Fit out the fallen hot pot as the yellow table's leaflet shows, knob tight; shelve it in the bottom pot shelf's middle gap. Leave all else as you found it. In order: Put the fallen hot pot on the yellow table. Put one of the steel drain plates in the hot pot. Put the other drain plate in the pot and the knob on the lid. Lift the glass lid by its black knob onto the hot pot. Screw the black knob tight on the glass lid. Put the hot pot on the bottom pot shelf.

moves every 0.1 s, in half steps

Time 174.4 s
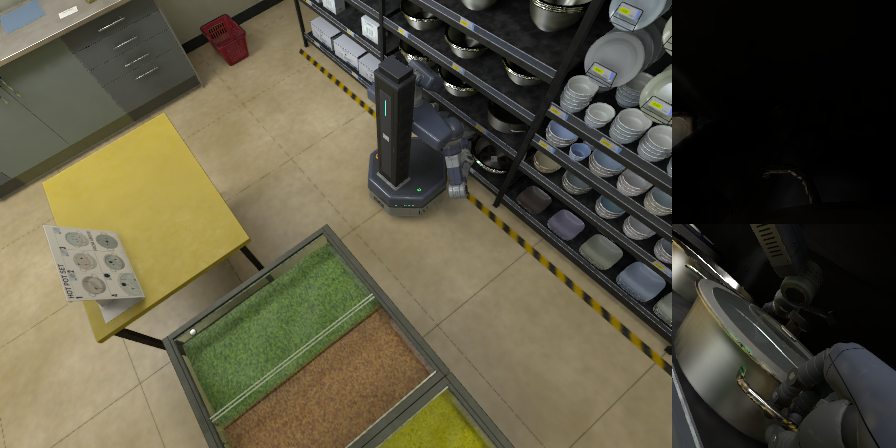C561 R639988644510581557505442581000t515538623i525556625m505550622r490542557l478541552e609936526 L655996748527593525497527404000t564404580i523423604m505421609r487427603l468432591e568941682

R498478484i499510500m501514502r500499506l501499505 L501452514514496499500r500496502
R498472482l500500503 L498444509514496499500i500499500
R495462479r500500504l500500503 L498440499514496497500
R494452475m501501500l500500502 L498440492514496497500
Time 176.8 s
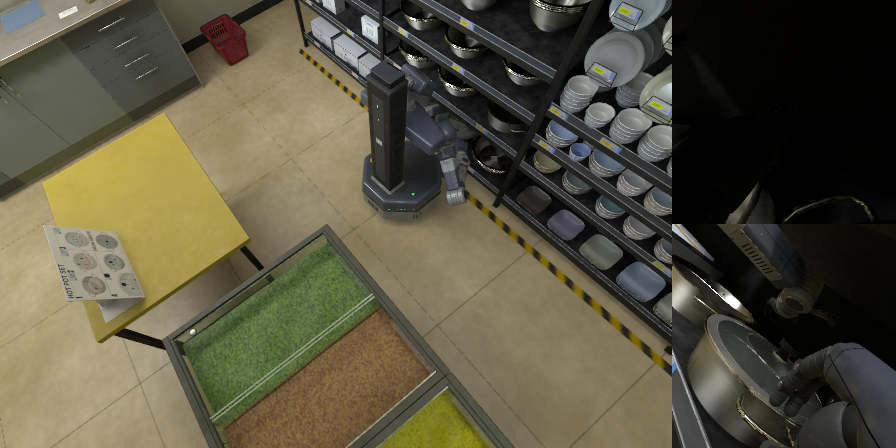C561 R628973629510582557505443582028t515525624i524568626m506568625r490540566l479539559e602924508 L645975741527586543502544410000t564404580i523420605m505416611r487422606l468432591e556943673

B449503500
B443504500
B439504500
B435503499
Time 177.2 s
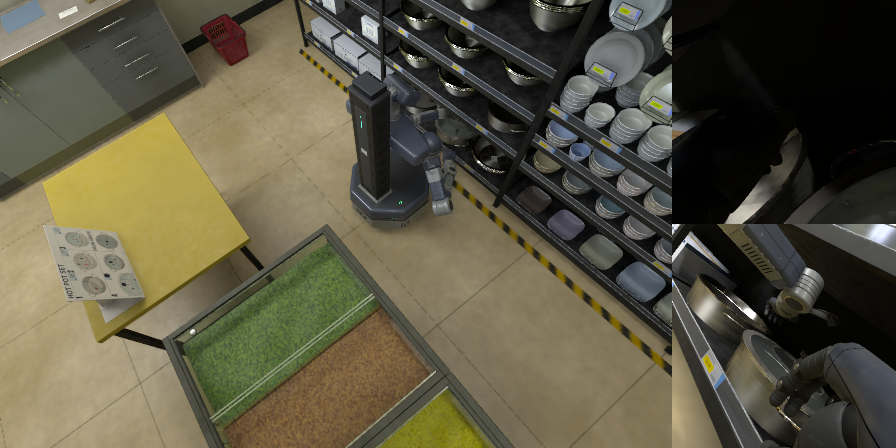C561 R605973613510582557505443582028t515525624i524568626m506568625r490540566l479539559e582924494 L622975724527586543502544410000t564404580i523420605m505416611r487422606l468432591e536943659

B433503499
B432504500
B433504500
B435504500
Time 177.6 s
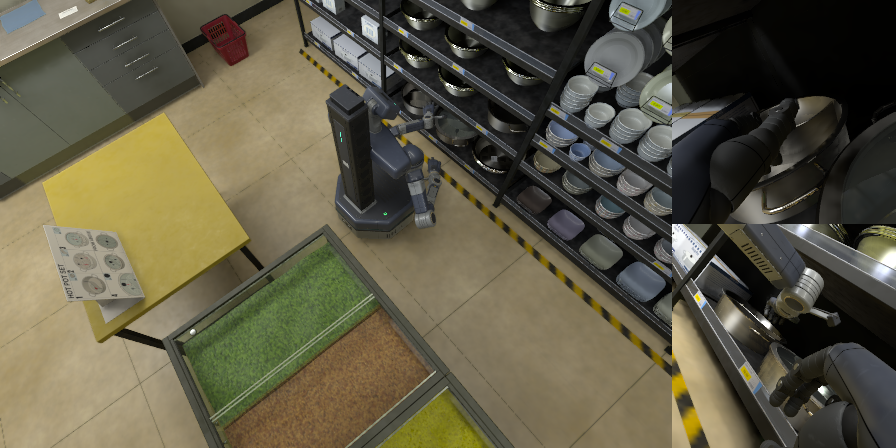C561 R581973595510582557506442582028t515525624i524568626m506568625r490540566l479539559e558924477 L598975707527586543502544410000t564404580i523420605m505416611r487422606l468432591e511943642

B439503500
B444503500
B450503500
B456503500
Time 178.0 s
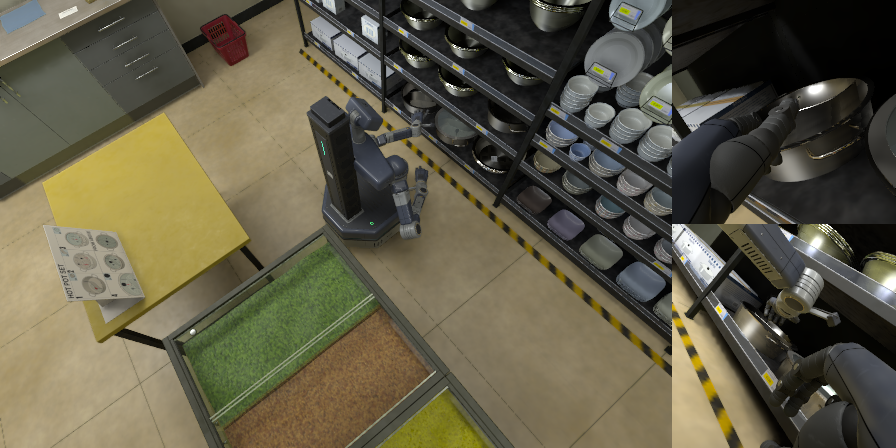C561 R561973581510582557506442582028t515525624i524568626m506568625r490540566l479539559e537924462 L579975693527586543502544410000t564404580i523420605m505416611r487422606l468432591e491943627

B464502500
B473501500
B482501500
B491501500
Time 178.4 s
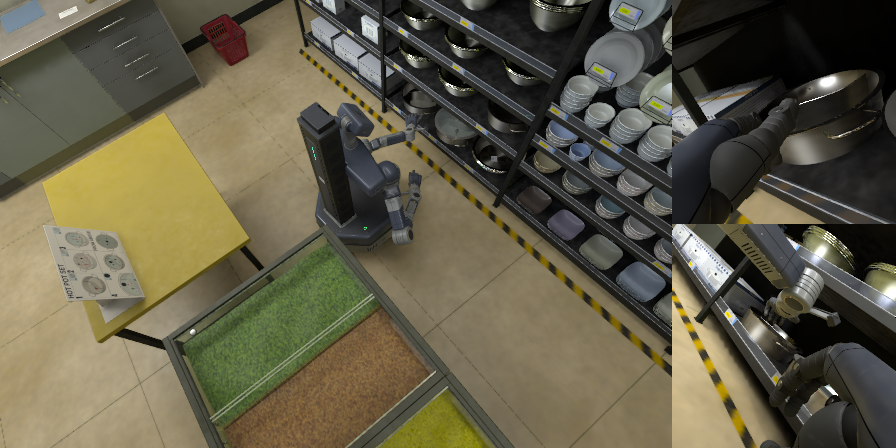C561 R553973575510582557506442582028t515525624i524568626m506568625r490540566l479539559e527924455 L570975687527586543502544410000t564404580i523420605m505416611r487422606l468432591e481943620

hold
hold
hold
hold
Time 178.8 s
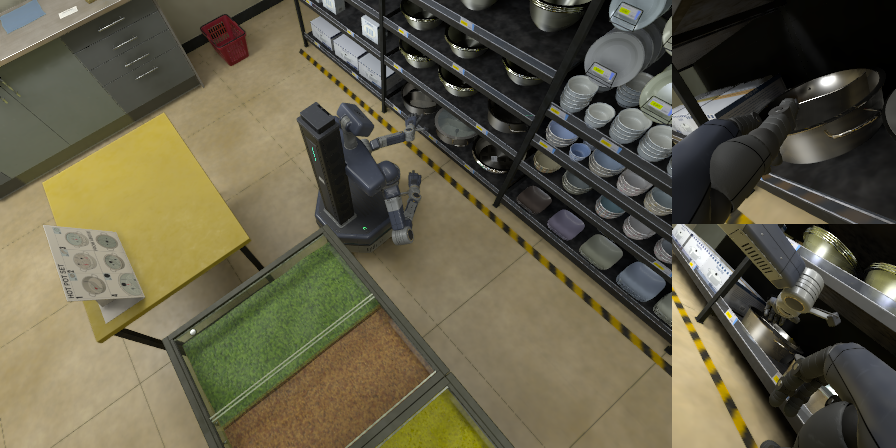C561 R552973575510582557506443582028t515525624i524568626m506568625r490540566l479539559e526924454 L570975687527586543502544410000t564404580i523420605m505416611r487422606l468432591e480943620

hold
hold
hold
hold
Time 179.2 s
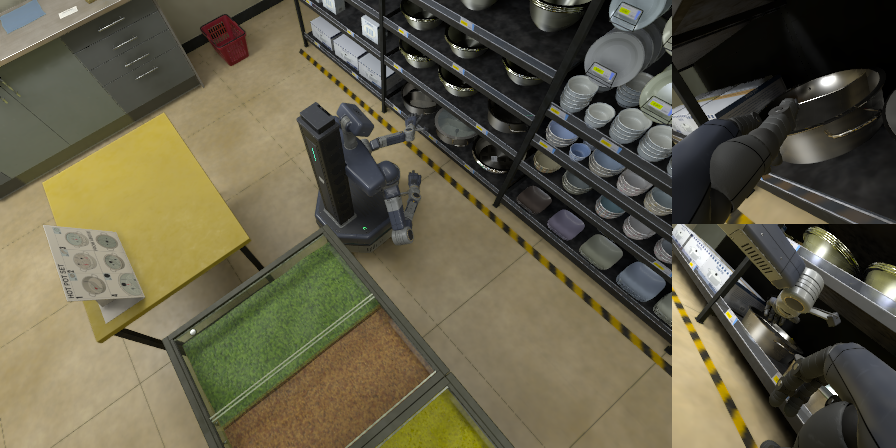C561 R552973575510582557506443582028t515525624i524568626m506568625r490540566l479539559e526924454 L570975687527586543502544410000t564404580i523420605m505416611r487422606l468432591e480943620

hold
hold
hold
hold
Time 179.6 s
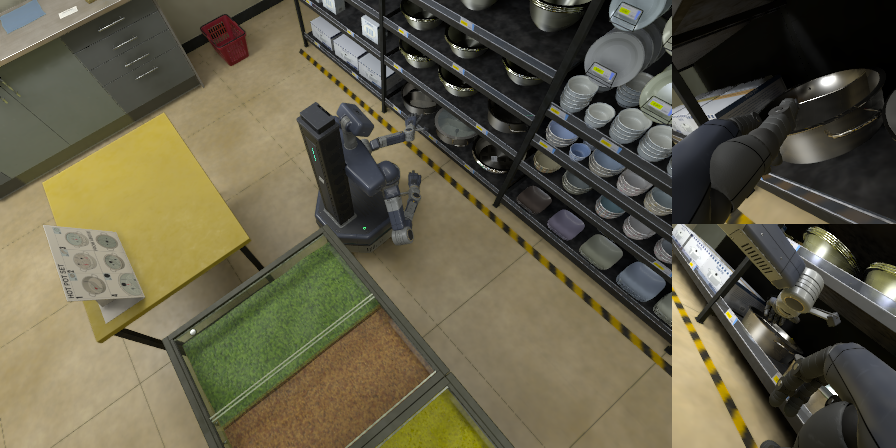C561 R552973575510582557506443582028t515525624i524568626m506568625r490540566l479539559e526924454 L570975687527586543502544410000t564404580i523420605m505416611r487422606l468432591e480943620

done
